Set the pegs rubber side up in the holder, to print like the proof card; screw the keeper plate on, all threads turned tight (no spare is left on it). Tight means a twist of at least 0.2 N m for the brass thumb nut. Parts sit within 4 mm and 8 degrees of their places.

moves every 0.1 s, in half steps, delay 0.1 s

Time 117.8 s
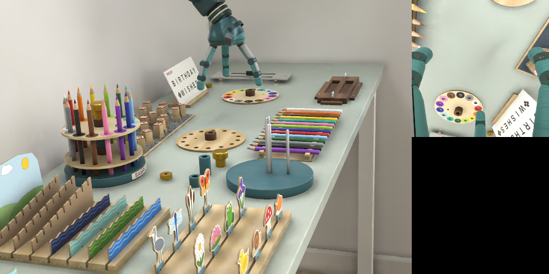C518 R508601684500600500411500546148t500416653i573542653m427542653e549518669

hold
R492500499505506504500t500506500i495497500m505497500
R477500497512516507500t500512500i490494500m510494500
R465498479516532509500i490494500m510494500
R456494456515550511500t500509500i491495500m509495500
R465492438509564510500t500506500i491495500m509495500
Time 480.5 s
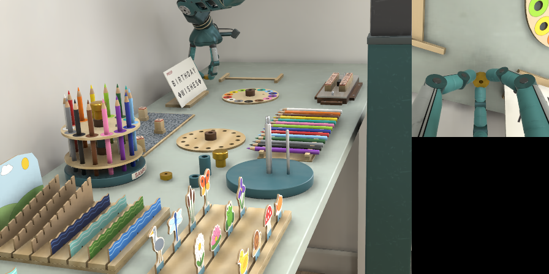C518 R494614767500600500450500414020t500483652i516509652m483510652e525539702

R532480496
R556494495
R578494494
R599496491498502499500
R610496490
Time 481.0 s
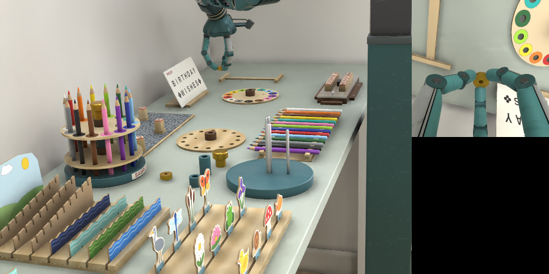C518 R508609765500600500450500414020t500483652i516509652m483510652e534545696

R617496490500502500500
R617496490
R617498490501502498500
R618498488
R618498488
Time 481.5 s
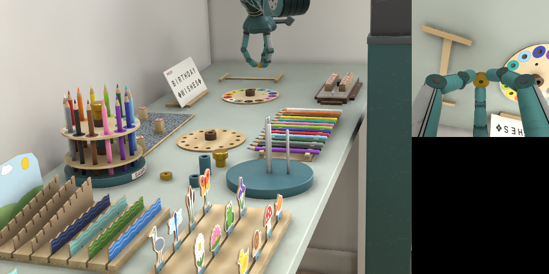C518 R538608763500600500448500415020t500483652i516509652m483510652e549552686

R618498488500502500500
R617500490
R617500490
R617502490501502498500
R615502489
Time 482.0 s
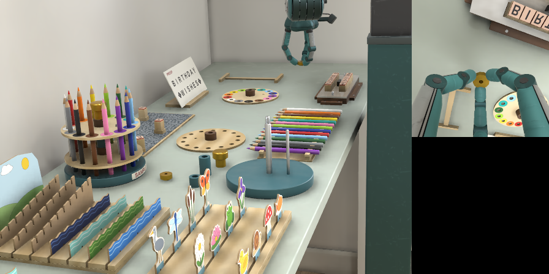C518 R569608760499600500447500415020t500483652i516509652m483510652e557554679

R603502491
R592502493500502500500
R574502494
R559502494499502497500
R541502495
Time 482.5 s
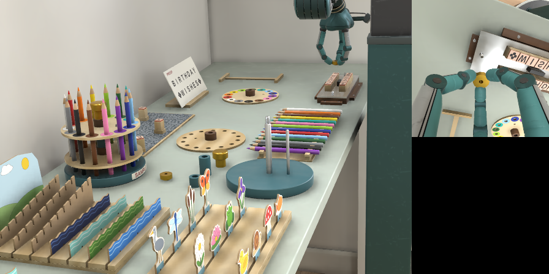C518 R593609758499600500446500416020t500483652i516509652m483510652e563554680

R525502497m511493494
R511502500
hold
hold
Ri491495496m510493495
R500502500m510493495
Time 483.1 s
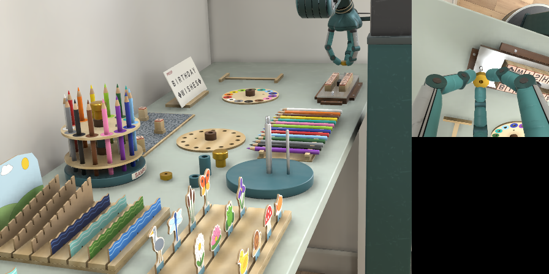C518 R598609758500600500445500416020t500483652i516509652m483510652e565554681

R501512498502500501500m510493495
R503522499m510493494
R503524499m510493494
R502518501m510493494
R500510500m510493495
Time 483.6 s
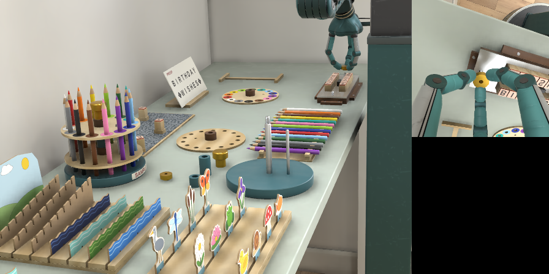C518 R598614757500600500445500416020t500483652i516509652m483510652e565554681

Rm510493495
Rm510493495
Rm510493495
Rm510493495
R500502500m510493495
R501504498m510493495
R501506498m510493495
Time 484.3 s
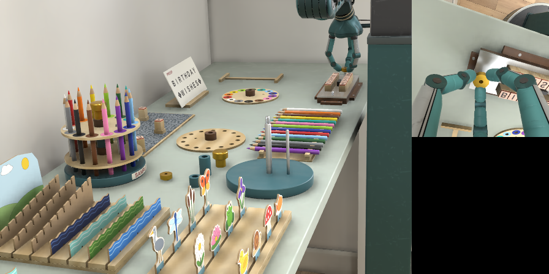C518 R598614757500600500445500416020t500483652i516509652m483510652e565554681

R500508500m510493495
R500508500m510493495
R500508500m510493495
Rm510492495
Rm510492495
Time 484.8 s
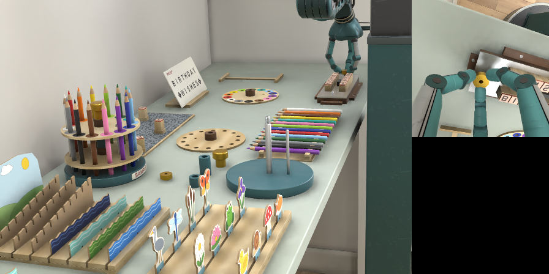C518 R598617757500600500445500416020t500483652i516509652m483510652e565554681

Rm510492495
Rm510492495
Rt500506497i493497496m508494496
Rt500502499i498499499m503498499
Rt500499500i501500500m499500500
Rt500499500i501501500m499501500
Rt500498500i502501500m498501500
Rt500498500i502501500m498501500
Rt500496500i503502500m497502500
Rt500495500i502501500m498501500
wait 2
